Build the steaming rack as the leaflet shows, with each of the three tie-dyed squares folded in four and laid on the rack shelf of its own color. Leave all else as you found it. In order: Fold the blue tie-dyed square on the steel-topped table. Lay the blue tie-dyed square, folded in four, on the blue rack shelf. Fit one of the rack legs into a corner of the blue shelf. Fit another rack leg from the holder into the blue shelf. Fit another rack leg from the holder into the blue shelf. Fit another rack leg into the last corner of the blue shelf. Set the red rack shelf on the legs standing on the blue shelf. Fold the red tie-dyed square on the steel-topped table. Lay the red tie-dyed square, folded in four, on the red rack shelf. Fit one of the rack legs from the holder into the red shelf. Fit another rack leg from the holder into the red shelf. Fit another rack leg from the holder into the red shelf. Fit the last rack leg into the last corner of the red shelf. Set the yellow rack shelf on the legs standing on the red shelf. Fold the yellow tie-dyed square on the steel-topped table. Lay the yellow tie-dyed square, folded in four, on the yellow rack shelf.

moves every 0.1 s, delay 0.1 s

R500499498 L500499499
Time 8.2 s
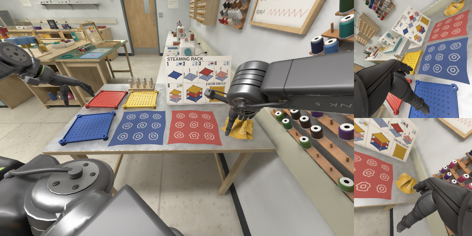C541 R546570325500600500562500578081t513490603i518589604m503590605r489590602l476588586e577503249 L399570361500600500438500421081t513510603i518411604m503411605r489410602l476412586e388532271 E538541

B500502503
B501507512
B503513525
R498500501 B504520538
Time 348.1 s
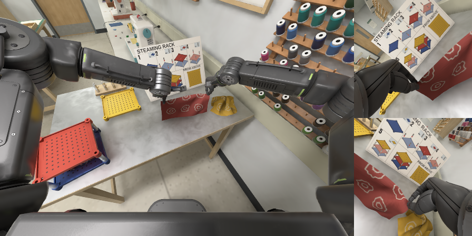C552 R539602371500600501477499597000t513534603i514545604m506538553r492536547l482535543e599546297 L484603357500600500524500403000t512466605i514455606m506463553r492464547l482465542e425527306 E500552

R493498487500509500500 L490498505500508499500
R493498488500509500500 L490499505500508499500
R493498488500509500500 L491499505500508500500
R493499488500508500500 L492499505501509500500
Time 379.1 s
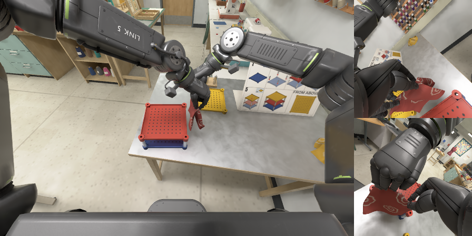C552 R518583347499599489400500502000t510533604i516544606m505538553r491536547l482535543e593540300 L518583328500600504400500501000t511464605i513451606m506462552r491464547l482465543e439502296 E500552

R496514501 L497514500
R494512501 L495512501
R490510500 L490510500
R486508500 L485508500
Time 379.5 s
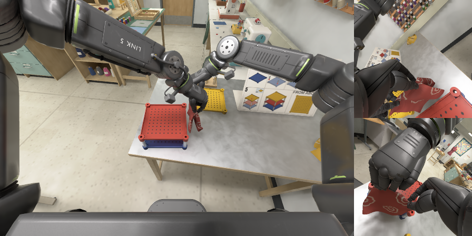C552 R517588347499599490400500502000t511533604i516544606m505538553r491536547l482535543e593542301 L517588328500600505400500500000t511464605i513451606m506462552r491464547l482465543e438505298 E500552

R481507499 L481507499
R478506498 L478506498
R477506498 L477506498
R477506498 L477506498
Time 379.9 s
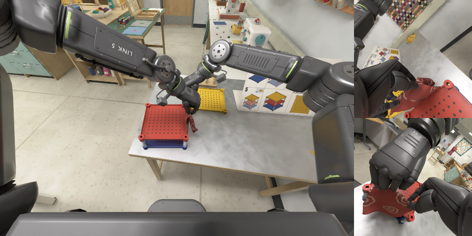C552 R510591347500599489400500502000t510533604i516544606m505538553r491536547l482535543e588543304 L510591328500600505400500500000t511464605i513451606m506462552r491464547l482465543e432507298 E500552

R479507499500500499500 L479507499500500499500
R480507499e482498508 L480508499
R481508499e484500507 L481508499
R481507499501501499500 L481508498
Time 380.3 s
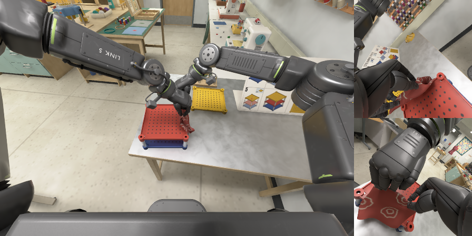C552 R504593347501599489400501501000t510533604i516544606m505538553r491536547l482535543e584544306 L504593328501600505400501500000t511464605i513451606m506462552r491464547l482465543e427508297 E500552

R481507498 L481507498500500499500
R482508499501500499500 L481508499
R482508499500500499500 L481508499500500499500
R482508499500500499500 L482508499500500499500
